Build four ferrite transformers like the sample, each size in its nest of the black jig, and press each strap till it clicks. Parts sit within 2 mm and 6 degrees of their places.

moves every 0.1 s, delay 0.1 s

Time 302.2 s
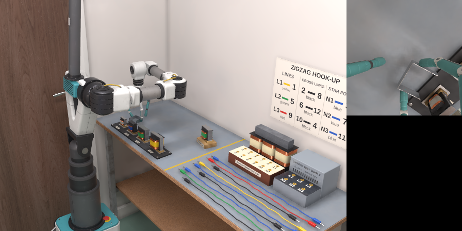C525 R452752787500600501428500430071t500453700i534519700m465519700e502678714

R499509500
hold
hold
hold
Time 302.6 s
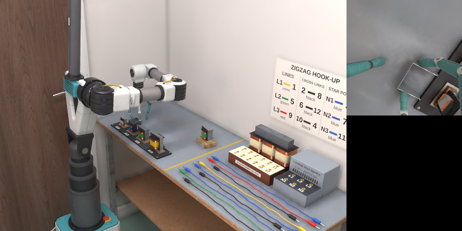C525 R452755787500600501419500441071t500453700i534519700m465519700e502680714

hold
R497501499501501501500
R496502497501502501500
R494503496
R493502495
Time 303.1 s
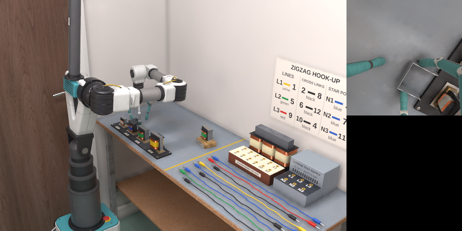C525 R451756787499600501418500442071t500453700i534519700m465519700e503681713

R494501496
R496499497
R497498498
R497497499
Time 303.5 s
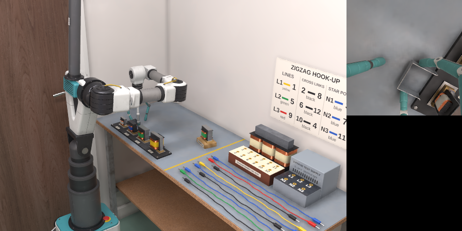C525 R450756786499600502418500443070t500453700i534518700m465519700e503681713

R497495499
R496494499499500501500
R496492498498500502500
R495492498498500504500
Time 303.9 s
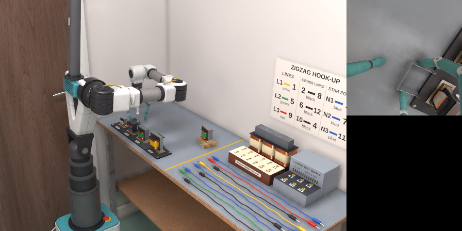C525 R449755785498600501418499443070t500453700i534518700m465518700e503681713

R495491498497500505500
R495492497496500506500
R494494497494500508500
R493496496493500509500
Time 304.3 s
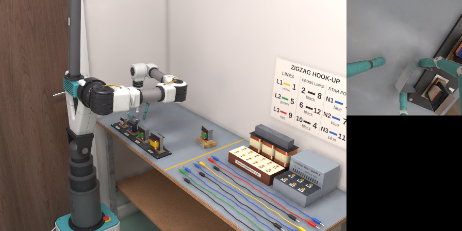C525 R448753784493600498418493443070t500453700i534518699m465518700e503681712

R493497496491500511500
R493499496491500512500
R493500496492500511500
R493501496494500508500
